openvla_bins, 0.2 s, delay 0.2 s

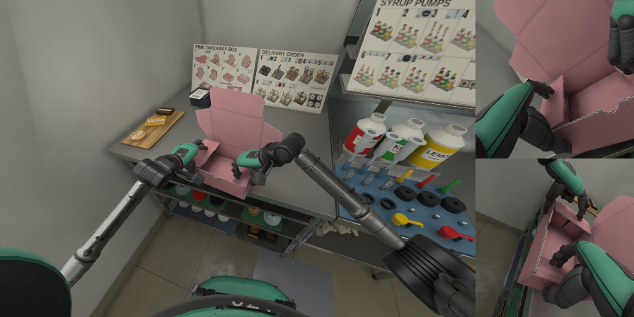R 28 70 548, 0 68 74, -81 -43 40, 44, tips 16 19 124, 23 75 126, 6 80 125, -10 40 63, -22 39 57. L -145 15 590, 7 36 93, -25 91 -33, 94, tips 14 1 125, 24 -108 123, 6 -107 123, -10 -42 59, -21 -40 53. Base. Head 7 42. Camera 508, -1 -68 -73

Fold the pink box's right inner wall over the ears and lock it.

130 129 127 128 128 128 86 128 128 128 128 127 128 128 128 128 128 128 128 128 128 128 128 128 128 128 128 128 207 128 128 128 128 128 128 128 128 128 128 128 128 128 128 128 128 128 128 128 128
